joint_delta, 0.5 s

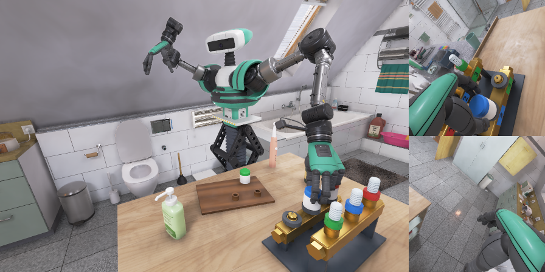R joints 121 18 -78 92 -96 100 -108, 429 32 1396, 0 0 -100, 100 0 0, 96, tips 15 -12 123, 21 106 124, 4 106 125, -13 107 122, -28 104 102. L joints 35 125 -79 100 83 -17 49, 226 710 1050, 1 0 -100, -65 -76 -1, 51, tips 15 -14 125, 24 -80 126, 6 -79 125, -10 -40 65, -22 -40 57. Torso joints 397. Base. Camera 678 972 1393, -41 -85 -34, -89 46 -7

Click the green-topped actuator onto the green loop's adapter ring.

R500501500501500500501500 L557544493540638487286503t500501500i500498500m500498500r500500502l500500502 B500500500
